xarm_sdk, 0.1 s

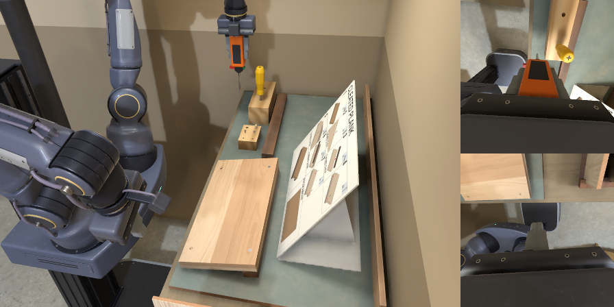R 318 -291 260, 0 31 -95, 0 -95 -31, 0. L 339 463 261, 0 0 -100, 100 0 0, 42. Base. Camera 617 -713 798, -21 76 -61, 97 23 -6
right.set_servo_cartesian([317.8, -291.1, 260.3, -161.9, 0.1, 0.1])
right.set_gripper_position(0)
left.set_servo_cartesian([338.8, 463.4, 260.7, 179.7, -0.3, 89.9])
left.set_gripper_position(323)
base.move(0.0, 0.0, 0.0)

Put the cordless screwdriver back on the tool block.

right.set_servo_cartesian([317.8, -291.2, 260.1, -161.9, 0.1, 0.1])
right.set_gripper_position(9)
left.set_servo_cartesian([342.0, 520.4, 262.0, 179.7, -0.6, 89.9])
left.set_gripper_position(246)
base.move(0.0, -0.1, 0.0)
